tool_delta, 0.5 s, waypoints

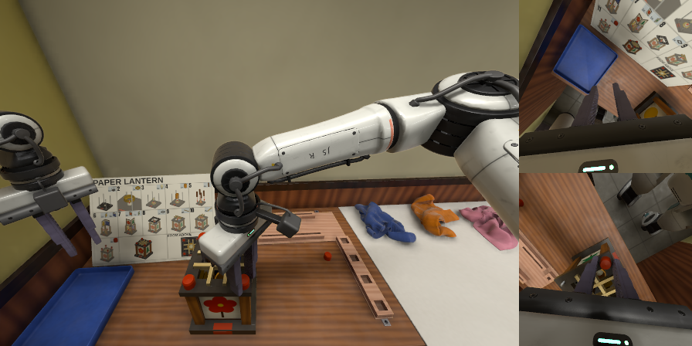R -33 381 224, 0 100 0, -59 0 -80, 32. L -396 349 287, 0 100 -1, 66 0 76, 32. Base. Camera 1375, 0 50 87, 100 0 0

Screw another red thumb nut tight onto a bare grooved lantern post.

R500500500500500367500 L500500500500500500499 B500500500
